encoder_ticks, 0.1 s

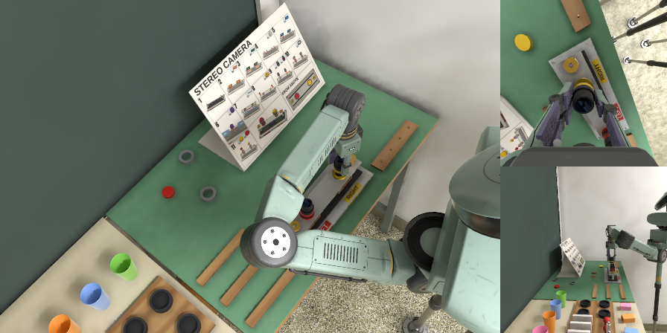R joints -30 112 69 127 60 92 -148, 487 -220 938, 0 0 -100, -72 69 0, 35. Torso joints 589. Base. Camera 323 447 2007, 30 -45 -84, -91 -40 -11
1704,3319,2837,3494,2735,3099,367,35,589,0,0,2048

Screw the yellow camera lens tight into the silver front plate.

1703,3317,2842,3496,2740,3096,369,27,589,0,0,2048
